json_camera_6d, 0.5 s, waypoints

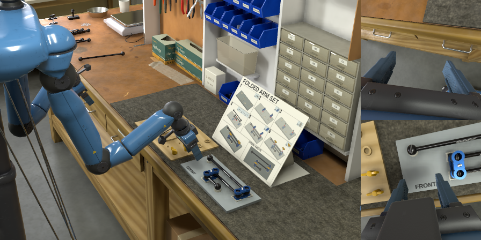R 54 126 2048, 36 71 61, 48 42 -77, 58. L -441 -116 2464, 27 46 85, 52 67 -53, 94. Base. Camera 1192, 0 -87 -48
{"right": {"position": [0.054, 0.126, 2.048], "rotation": [0.802, -0.568, 0.186, 0.479, 0.424, -0.769], "gripper": 0.058}, "left": {"position": [-0.441, -0.116, 2.464], "rotation": [0.808, -0.587, 0.059, 0.524, 0.670, -0.526], "gripper": 0.094}, "base": [0.000, 0.000, 0.000]}

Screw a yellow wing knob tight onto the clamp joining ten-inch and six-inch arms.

{"right": {"position": [-0.018, 0.092, 2.150], "rotation": [0.875, -0.266, 0.404, 0.482, 0.422, -0.768], "gripper": 0.058}, "left": {"position": [-0.442, -0.116, 2.464], "rotation": [0.808, -0.587, 0.058, 0.524, 0.669, -0.526], "gripper": 0.094}, "base": [0.000, 0.000, 0.000]}
